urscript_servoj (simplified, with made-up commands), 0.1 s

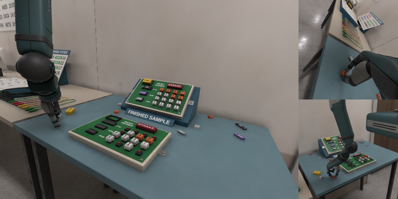R joints -49 75 122 -55 -13, 307 294 19, 12 -7 -99, 52 86 0, 4, tips 15 33 124, 16 62 125, 6 44 73. Torso joints 842. Base. Camera 63 -249 272, 82 50 -29, 53 -85 5
servoj([-0.8523, 1.3102, 2.1313, -0.9619, -0.2201])
rq_move(244)
set_thumb([0.015, 0.033, 0.124])
set_index([0.016, 0.062, 0.125])
set_middle([0.006, 0.044, 0.073])
set_torso([0.842])
set_base([0.000, 0.000, 0.0000])

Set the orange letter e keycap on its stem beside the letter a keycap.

servoj([-0.8529, 1.3066, 2.1339, -0.9610, -0.2197])
rq_move(246)
set_thumb([0.015, 0.034, 0.124])
set_index([0.015, 0.062, 0.125])
set_middle([0.006, 0.043, 0.073])
set_base([0.000, 0.000, 0.0003])
